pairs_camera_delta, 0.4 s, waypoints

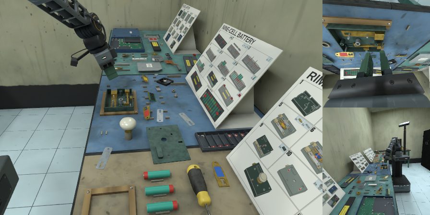R -190 -128 824, 27 75 61, -40 -48 78, 21. Base. Camera 1225, 4 -86 -51

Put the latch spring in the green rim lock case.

position x=+0 y=+0 z=+1 rotation rx=-0.1 ry=+0.0 rz=+0.0 | base forward=+73 left=+0 turn_left=-0.6
